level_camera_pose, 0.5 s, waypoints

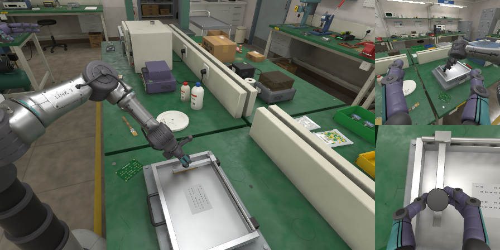R 14 534 484, 47 85 24, 46 0 -89, 18, tips 0 -15 96, 8 13 97, -8 16 96. L -481 163 630, 99 7 -15, -15 9 -98, 83, tips 0 50 96, 8 -49 97, -8 -49 97. Camera 657, 2 62 79, 100 -4 0
R504633371547585524546500411018t500500500i500500500m500500500 L380541408599507485485509402083t500500500i500500500m500500500

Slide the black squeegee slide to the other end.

R511633348550585518534500406003t500524486i500481491m500478491 L380541407599507485485509402083
